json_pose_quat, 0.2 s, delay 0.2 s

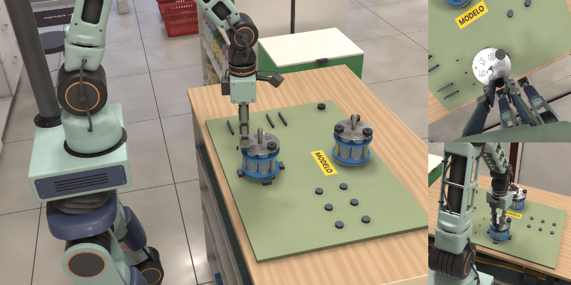R 393 -15 132, -1 0 -100, -23 -97 0, 24. Base. Camera 148 -1032 832, 13 82 -56, 98 -20 -7
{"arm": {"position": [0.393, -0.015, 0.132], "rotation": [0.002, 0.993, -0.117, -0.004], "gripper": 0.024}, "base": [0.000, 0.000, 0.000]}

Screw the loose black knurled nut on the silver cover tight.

{"arm": {"rotation": [0.001, 0.965, -0.261, -0.004], "gripper": 0.039}}
